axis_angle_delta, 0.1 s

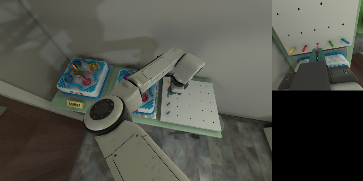R 773 51 67, 0 0 -100, -100 1 0, 8. Base. Head 10 64. Camera 503 206 579, 43 8 -90, 17 -99 0

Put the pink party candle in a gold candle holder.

position: 0.2 2.8 3.6; rotation: -0.40 0.87 0.29 0.1; gripper: 0.8
